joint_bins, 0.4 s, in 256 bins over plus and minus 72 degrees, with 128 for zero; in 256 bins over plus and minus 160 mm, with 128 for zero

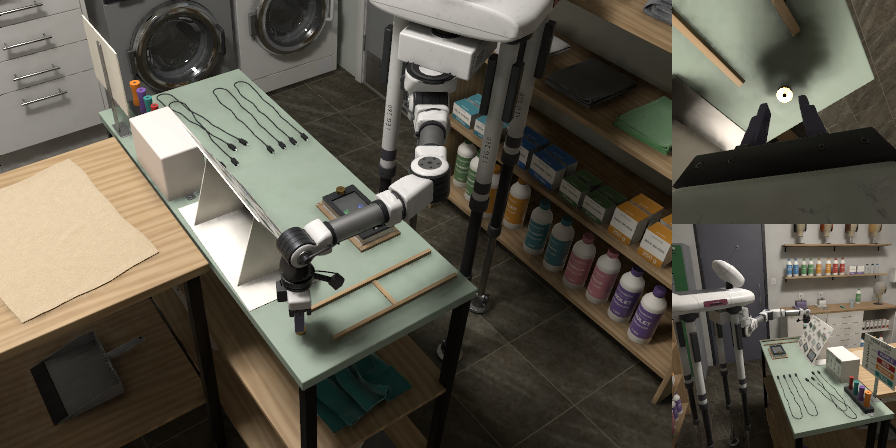R joints -31 95 94 59 82 89 23, 899 12 49, -1 -1 -100, 78 62 -1, 40. Torso joints 624. Base. Camera 1764 594 1287, -64 -36 -68, -51 86 2

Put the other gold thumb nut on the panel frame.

127 125 130 129 130 125 128 93 128 128 128 128
